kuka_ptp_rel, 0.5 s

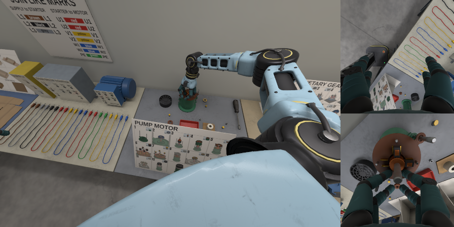R joints 85 54 -107 76 -77 71 -6, 508 -327 134, -9 15 -98, -91 -41 2, 17, tips 19 -18 131, 19 16 132, -19 12 131, -19 -13 131. L joints 136 83 -123 113 -80 100 29, 399 383 354, 0 0 -100, 100 0 0, 112, tips 19 66 131, 19 -66 131, -19 -66 131, -19 66 131. Torso joints 849. Base. Head -26 57. Camera 117 -30 685, 48 -24 -84, -43 -90 0

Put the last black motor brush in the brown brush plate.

R: PTP_REL {A1 2.18, A2 1.40, A3 0.62, A4 1.95, A5 -0.01, A6 2.39, A7 0.84}
R: GRIP(18.3)
R: SET_thumb({thumb_x 0.0, thumb_y 1.1, thumb_z 0.0})
R: SET_index({index_x 0.0, index_y -1.3, index_z -0.5})
L: PTP_REL {A1 0.01, A2 0.03, A3 0.01, A4 0.05, A5 -0.01, A6 0.01, A7 0.03}
